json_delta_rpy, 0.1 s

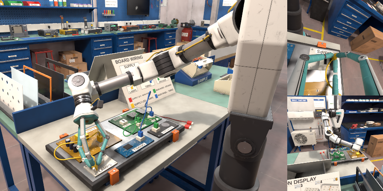R 413 126 919, -57 53 -63, 64 77 7, 10, tips 0 -12 198, 9 5 199, -10 7 199. Base. Camera 36 580 1377, 39 -84 -37, -90 -43 2

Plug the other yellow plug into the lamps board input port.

{"arm": {"grip": 0.00}}
